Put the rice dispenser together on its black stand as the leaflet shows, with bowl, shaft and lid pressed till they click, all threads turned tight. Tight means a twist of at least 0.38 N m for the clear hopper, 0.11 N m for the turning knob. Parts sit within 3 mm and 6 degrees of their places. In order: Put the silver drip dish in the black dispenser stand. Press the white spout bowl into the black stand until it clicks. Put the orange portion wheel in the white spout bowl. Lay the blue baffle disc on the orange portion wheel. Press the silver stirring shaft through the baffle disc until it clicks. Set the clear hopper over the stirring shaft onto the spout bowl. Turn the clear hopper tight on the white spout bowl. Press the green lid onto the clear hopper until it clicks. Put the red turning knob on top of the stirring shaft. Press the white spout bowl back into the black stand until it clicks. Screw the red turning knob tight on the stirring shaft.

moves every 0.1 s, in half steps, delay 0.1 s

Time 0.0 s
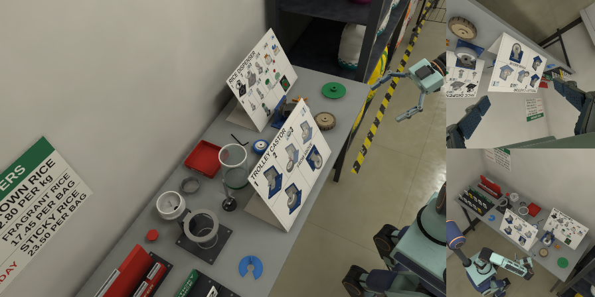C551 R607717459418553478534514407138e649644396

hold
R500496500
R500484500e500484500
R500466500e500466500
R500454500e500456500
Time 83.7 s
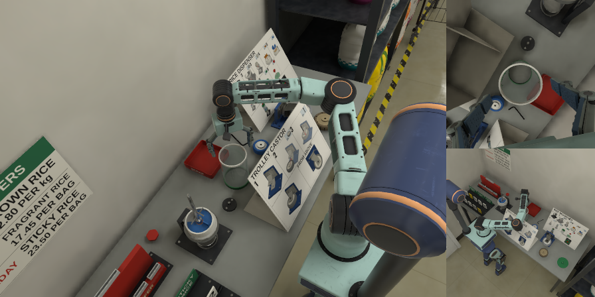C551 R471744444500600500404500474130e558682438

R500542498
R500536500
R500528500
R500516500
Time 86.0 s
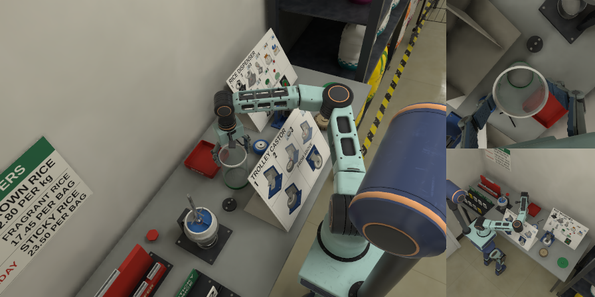C551 R470754444500600500410500456109e558689440

R500500498500500500500
hold
R500500500500500500495
R500500500
hold
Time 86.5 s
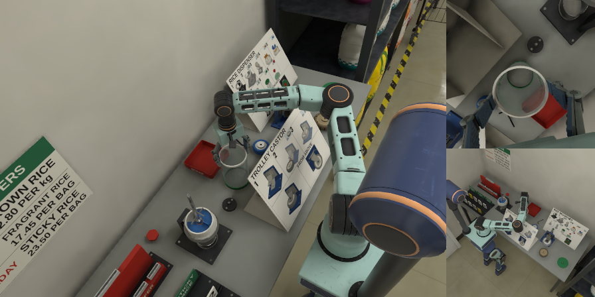C551 R470754443500600500411500455109e558689440

hold
R499478496502498500500
R496454491502494502500
R491430482505490505500e499468494
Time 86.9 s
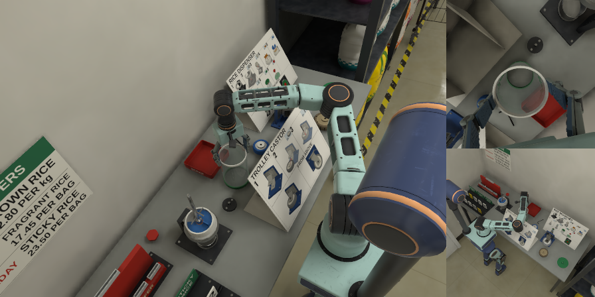C551 R470751443500600501411500454109e558688439

R487416475509484508500e500464492
R484406466511480508500e502456488
R481402461512476511500e501454486
R480402459512474513500e501456486
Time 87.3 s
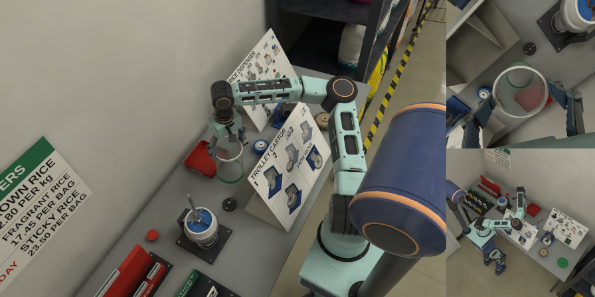C551 R467733437494600507418499443109e558680437

R480406457512474513500e499458485
R480406457512474513500e495462487
R478406457512472511500e491460484
R478406457509470508500e493438472
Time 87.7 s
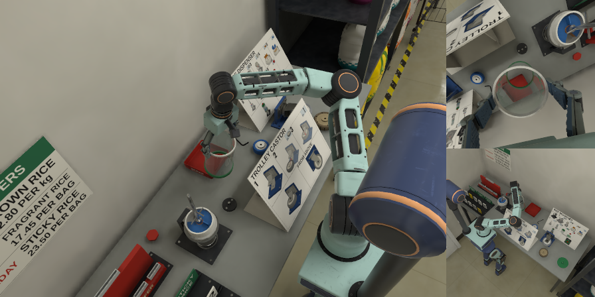C551 R463712427483598514431498428109e558671434

R479406455505470505500e486436469
R479406453504472501500e479436465
R479408453503470496500e470436459
R479410451499470494500e465432452
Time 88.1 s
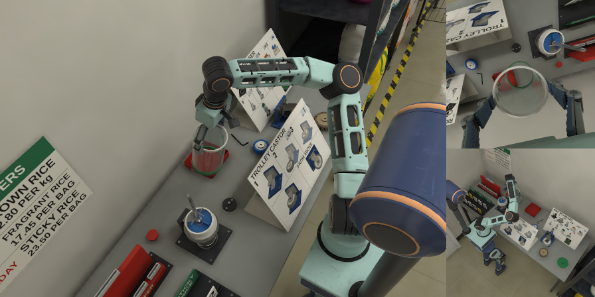C551 R458692417478597513449500414109e555657428

R478410449498472491500e453436450
R476412446498472487500e437444448
R473420441497472485500e431444439
R469426432497474485500e421452435
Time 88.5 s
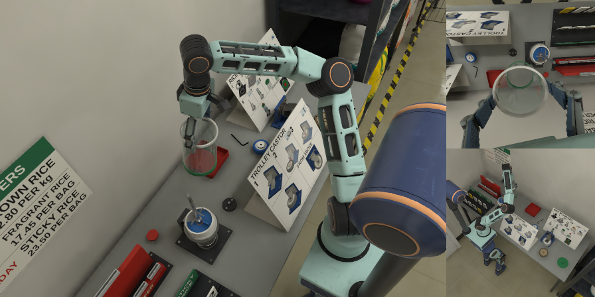C551 R453672406485599506469501405109e544644417

R466438426497476485500e413468435
R462462417497476485500e418474432
R459486410497478487500e427484440
R465518419498484491500
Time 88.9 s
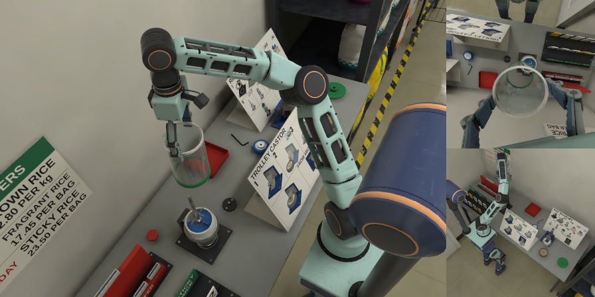C551 R446661389497600501487501401109e525636403

R474546439499490496500
R486570471
R496582491
R502584500
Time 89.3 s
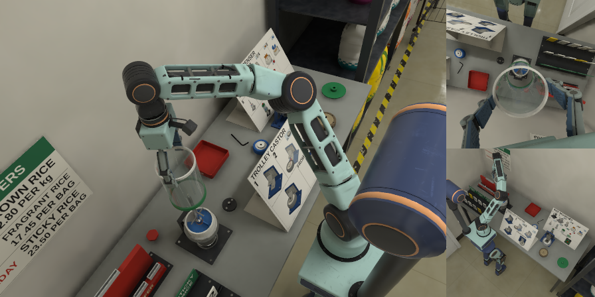C551 R440672378500600501494501400109e518637399

R502584502
R500584502e510526533
R500584500e506528532
R500582500e502524529
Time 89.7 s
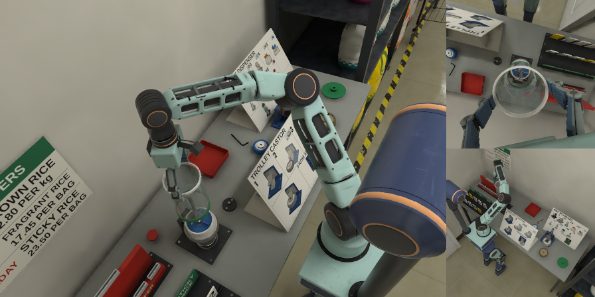C551 R441692378500600501494501400109e521641407

R500576500e497530532
R500562500e496530528
R500544500e497522516
R502522498
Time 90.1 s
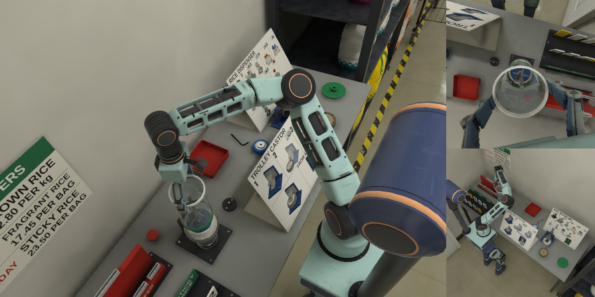C551 R440707378500600500494500400109e521647413

hold
hold
hold
R500500500
R498504500
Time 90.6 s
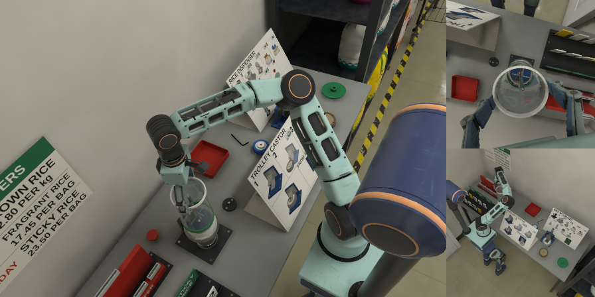C551 R441709378500600500494500400109e521648414

R498508498
R498510498500500498500
R500510498
R500510498
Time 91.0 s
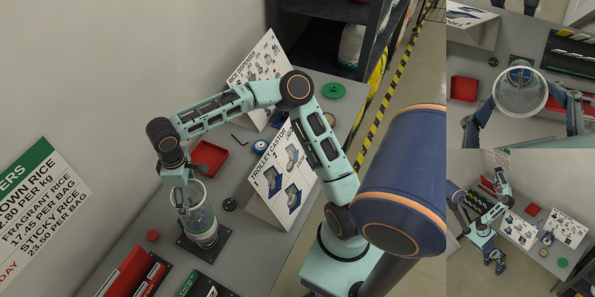C551 R440711378501600500494501400109e520649414

R500508498
R500508500
R500510500
R500510500
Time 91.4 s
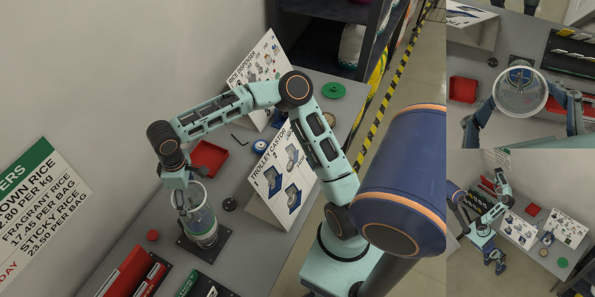C551 R440713377501600501494501400109e520650414

R500510500
R500510500
R500510500
R500510500
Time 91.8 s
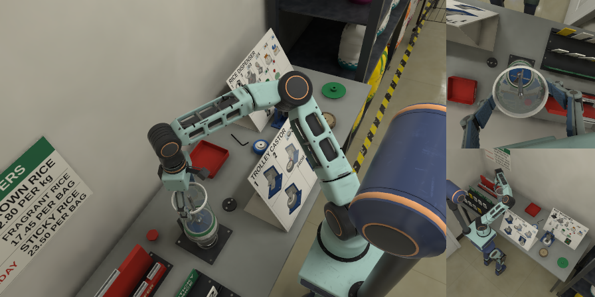C551 R440716377501600500494501400109e519650415

R500510500
R500510500
R500508500
R500504500
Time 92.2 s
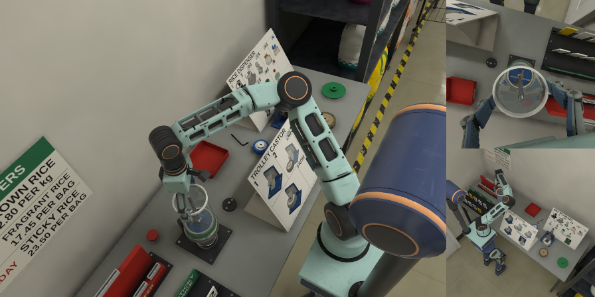C551 R440718377501600501494501400109e519651415

R500498500
hold
hold
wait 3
R500498502500506500500
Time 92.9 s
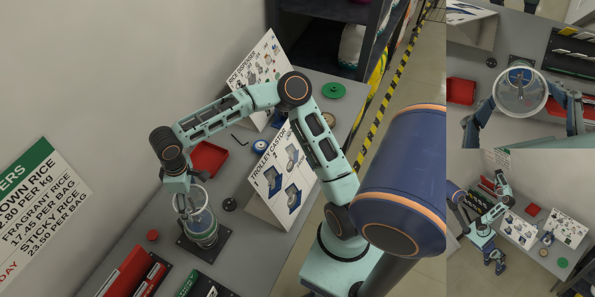C551 R440718377501600501494501400109e519651415

R500500502500518500500
R500500502500532500500
R500500502500546500500
R498500500500560500500
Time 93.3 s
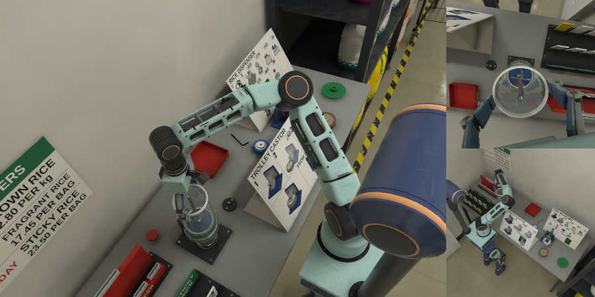C551 R440718377501600500482501402109e520649414

R498500500500572500500
R498500500498580500500
R498500500498582500500
R498500500498582500500
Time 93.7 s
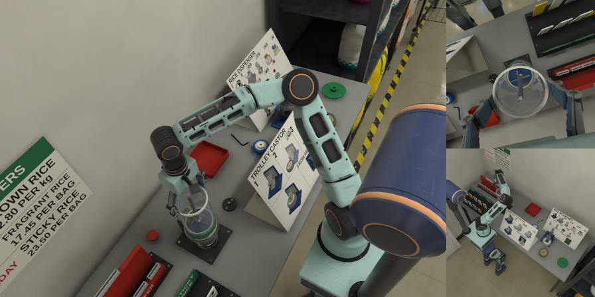C551 R440718377500600500435500424109e522643409

R500500500500580500500
R498500500500580500500
R498500500500582500500
R500500500500582500500
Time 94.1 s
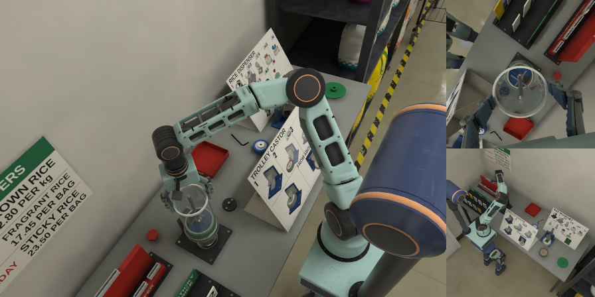C551 R441718377500600500403500475109e524636401

R500500500500582500500
R500500500500582500500
R498500500500582500500
R498500500500582500500
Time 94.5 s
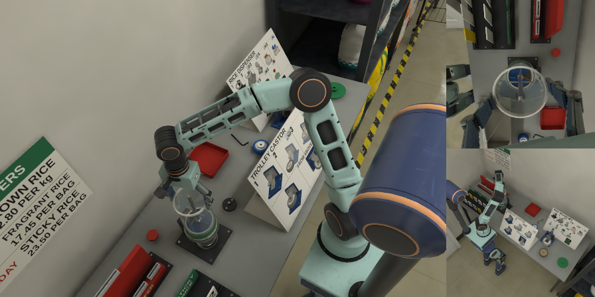C551 R441718377499600500407499536109e526629393

R498500498500582500500
R498500498500584500500
R498500500500582500500
R498500500500582500500
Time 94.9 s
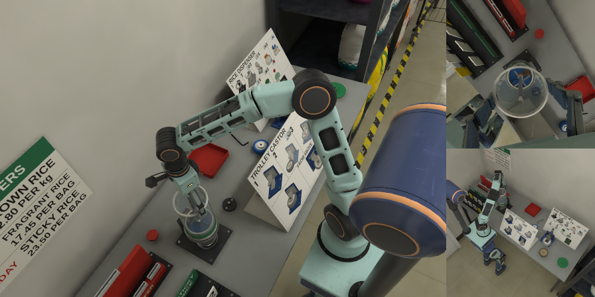C551 R441718377498600501446498584109e526625384

R498500500500582500500
R498502500500582500500
R498502500500582498500
R498502500500582498500
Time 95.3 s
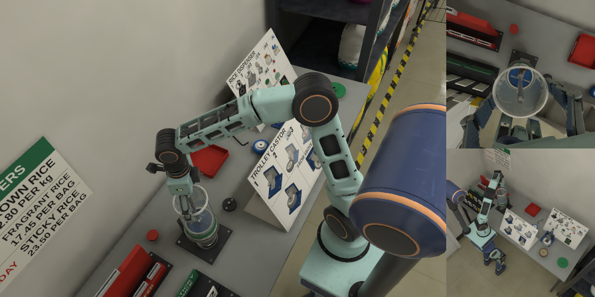C551 R441718377498600503505497600109e526623378

R498500500500580500500
R498500500500582500500
R498500500500582500500
R500500500500582500500
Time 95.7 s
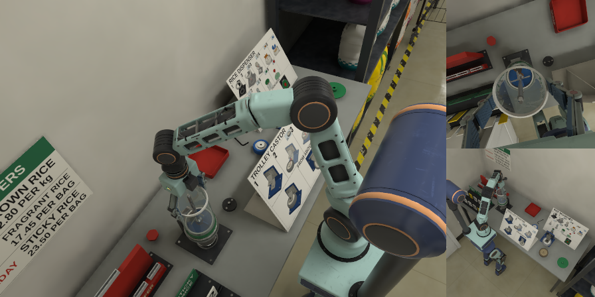C551 R441718377500600503562497578109e524622374

R500500500500582500500
R500500500498582500500
R500500500498582500500
R500500500500576500500
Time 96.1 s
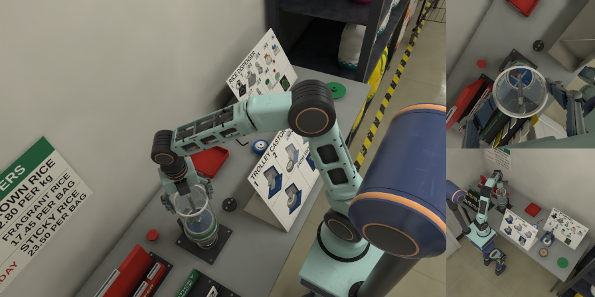C551 R441718377501600503596498527109e523622370

R500500500500568500500
R500500500500556500500
R500500500500540498500
R500502500500526498511
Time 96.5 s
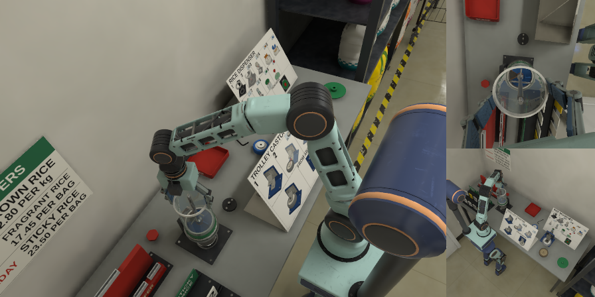C551 R441718377502600502597499476109e523621368

hold
R500500500
hold
R500500500500482500500
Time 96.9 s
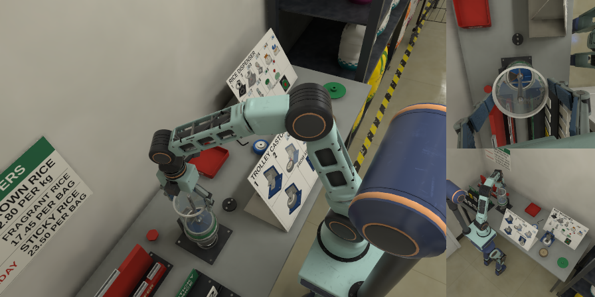C551 R441719377502600502594498465120e522622368

R500500500500444500500
R500500500500416500500
R500500500500406500500
R500500502500406500500
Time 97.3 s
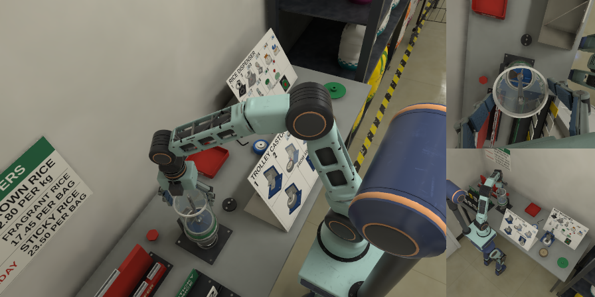C551 R441718377502600503600498501120e522622369

R500498500500404500500
R500500500500404500500
R502500500500404500500
R502500500500406498500
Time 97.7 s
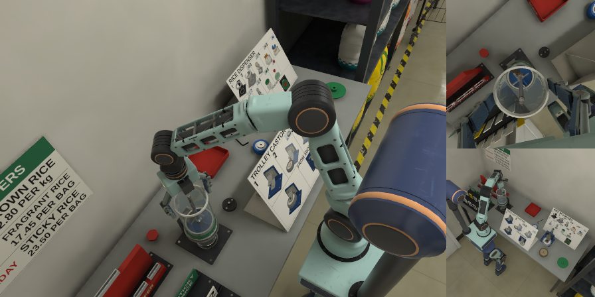C551 R441718377500600504575497566120e524622371

R500498500500406498500
R500498500498404500500
R500500500498406500500
R500500500500406500500
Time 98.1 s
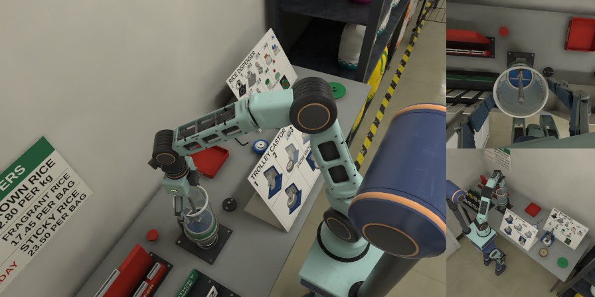C551 R441718377499600503512497599120e525622374

R500500500500406500500
R500500502500406500500
R500500502500406500500
R500498502500406500500
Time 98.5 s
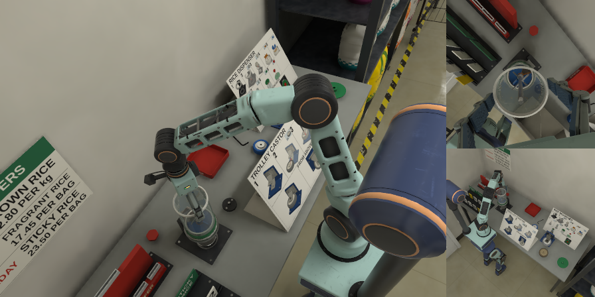C551 R441718377499600502444498583120e526623377

R500498500500406500500
R500500500500404500500
R498500500500404500500
R500500500500406500500
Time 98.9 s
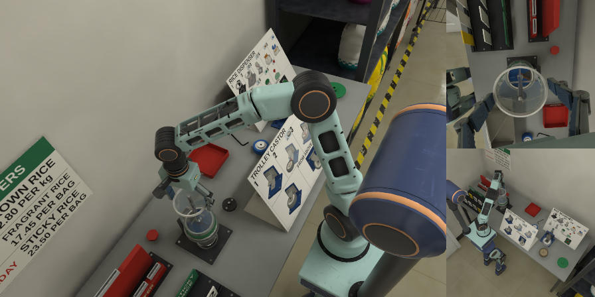C551 R441718377499600501403499526120e526625383

R500500500500406500500
R500500500500406500500
R500500500500406500500
R500500500500418500500
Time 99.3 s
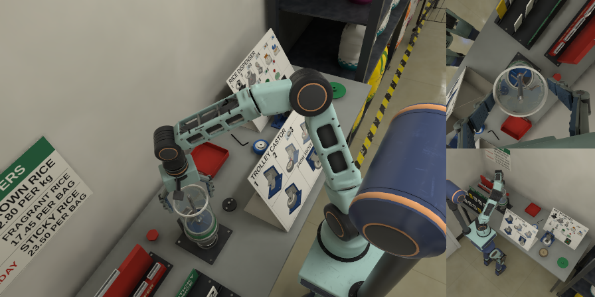C551 R441718377500600500410500456120e525628390

R500500500500454500500
R500500500500484500500
hold
hold
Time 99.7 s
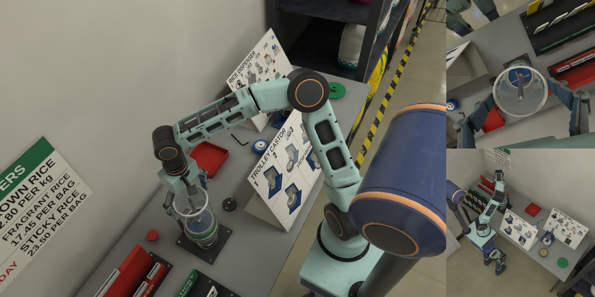C551 R441718377500600500434500425120e525631395

R500504500502502500500
R500506500
R500504498502500500500
R500502500
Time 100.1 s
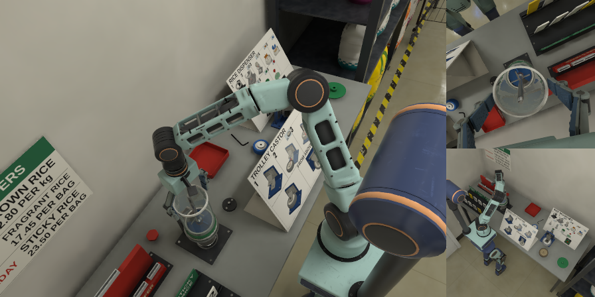C551 R441719377500600501433501425120e525631394

hold
R500500500500500500485
hold
hold
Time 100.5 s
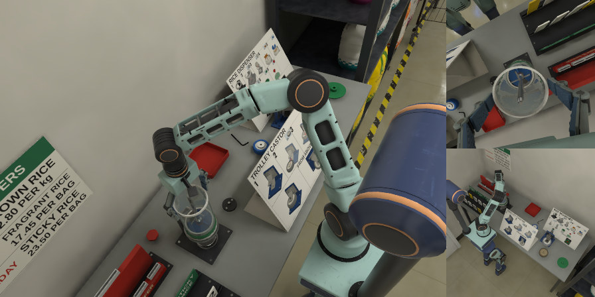C551 R441719377500600501434501425118e525631394

hold
hold
hold
R500500500500500500495
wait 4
R500500500500506500500
R500500500500518500500
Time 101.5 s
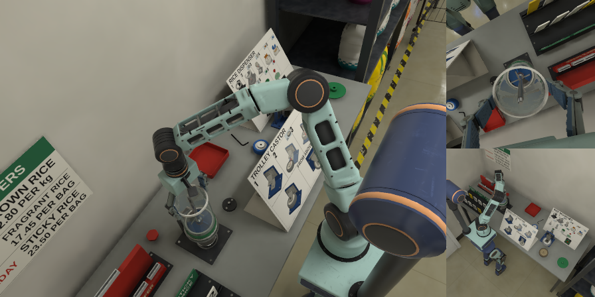C551 R441719377500600501434501425109e525631394

R500502500500532500500
R500502500500546500500
R500502500500558500500
R500502500500568500500
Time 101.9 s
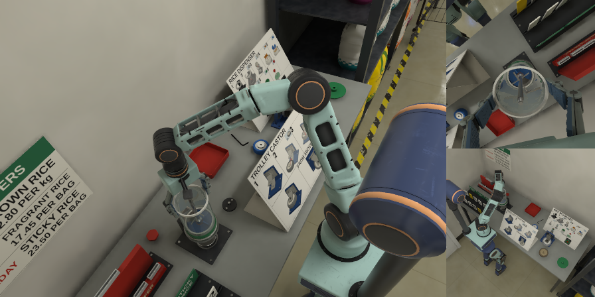C551 R441719377500600501418501442109e525629391

R500502500500574500500
R500502500500578500500
R500502500500578500500
R500502500500578500500
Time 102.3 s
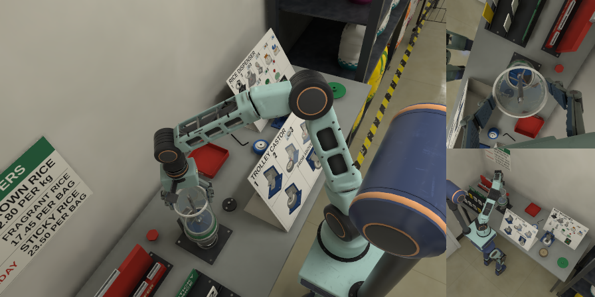C551 R441719377500600501400500493109e525626385

R500502500500578500500
R500502500500578500500
R500502500500578500500
R500502500500578500500
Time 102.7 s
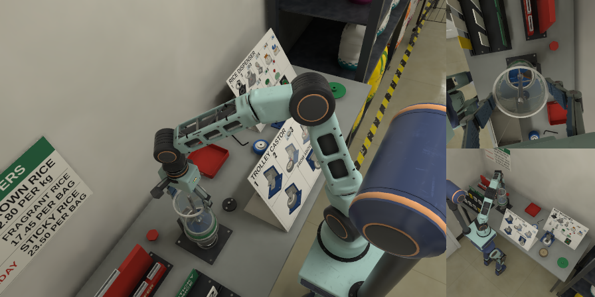C551 R441719377500600502413499550109e525624379

R500502500498578500500
R500502500498578500500
R500502500498578500500
R500502500500578500500
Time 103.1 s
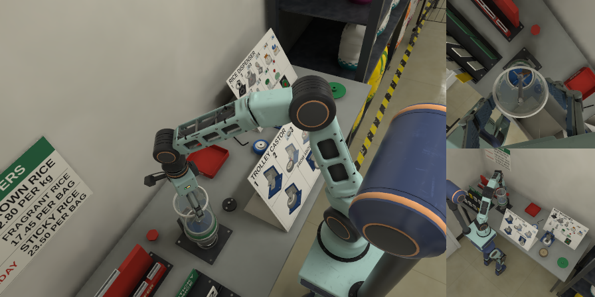C551 R441719377500600502456498590109e524622375

R500502500500578500500
R500502500500578500500
R500502500500578500500
R500502500500578500500
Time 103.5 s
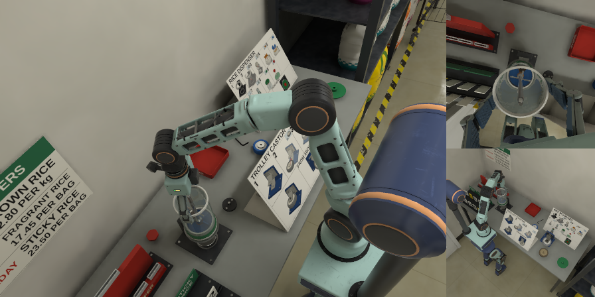C551 R441719377500600502513498599109e524622371

R500502500500578500500
R498502500500578500500
R498502500500578498500
R498502500500578498500
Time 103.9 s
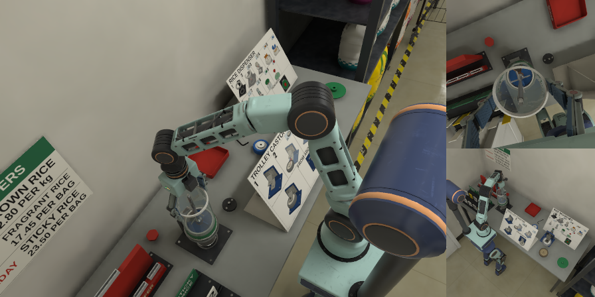C551 R441719377501600502567498575109e523621369

R498502500500578498500
R498502500500578498500
R498502500500568498500
R498502500500550498500
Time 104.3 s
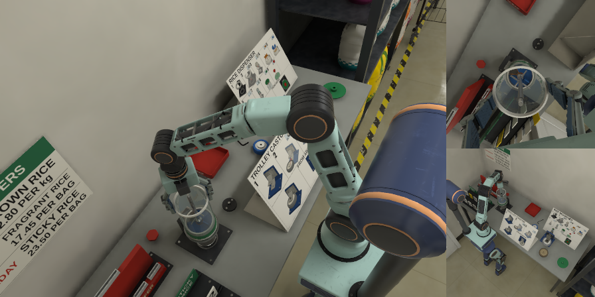C551 R441719377501600501597499525109e522621366

R500502500500538498500
R500502500500536498500
R500502500498536498500
R498502500498536498500
